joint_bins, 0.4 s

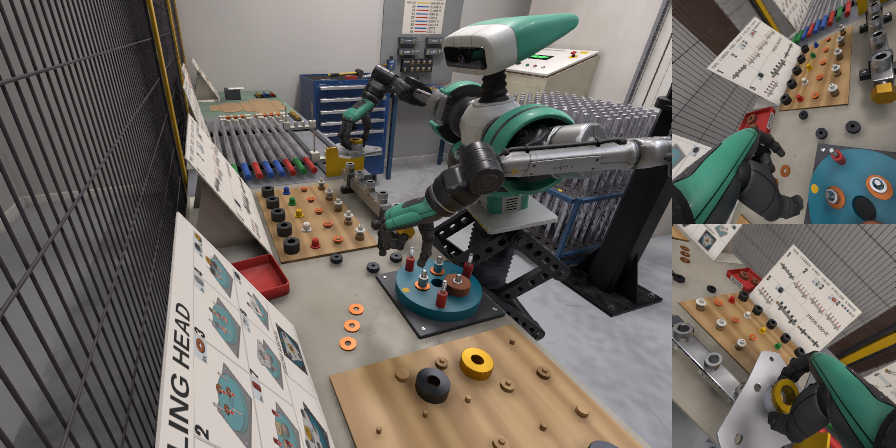R joints 112 78 -78 139 86 -73 38, 407 -167 155, 0 1 -100, 90 44 0, 39, tips 15 19 124, 23 73 125, 6 74 125, -10 43 55, -22 42 51. L joints 62 121 -52 124 125 -48 -31, 385 396 108, 1 1 -100, -85 53 0, 40, tips 15 -10 125, 15 -84 126, 6 -44 74, -10 -40 66, -21 -40 59. Torso joints 190. Base. Camera 553 943 480, -7 -87 -48, -100 7 1

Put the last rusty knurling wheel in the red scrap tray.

128 127 128 128 128 128 128 64 128 128 128 128 128 128 128 128 128 128 128 128 128 128 128 169 173 83 148 158 99 53 106 128 128 128 128 128 128 128 128 128 128 128 128 128 128 128 128 128 128 128
